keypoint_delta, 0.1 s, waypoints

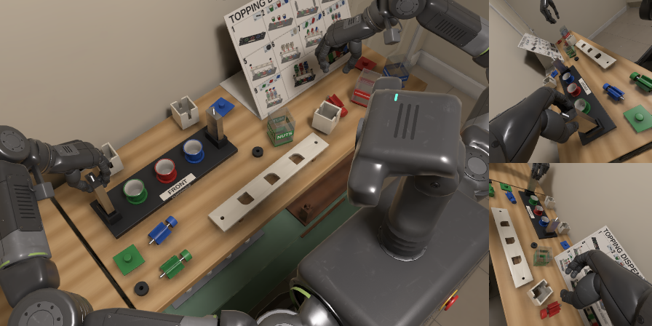R 213 688 747, 0 100 -1, -97 0 22, 31, tips 15 24 125, 24 69 125, 6 69 125, -10 40 66, -22 39 60. L -326 757 464, 1 100 -1, -75 0 -66, 11, tips 15 -34 123, 24 -60 125, 6 -60 125, -10 -43 56, -22 -42 51. Base. Camera 905, -1 83 56, 100 1 0

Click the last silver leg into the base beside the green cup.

R501500500503500500495500502t500499500i500501500m500501500r500500500l500500499 L498507496510501512494500498t507456472i495524488m499524486r500501501l500500500 B500501500
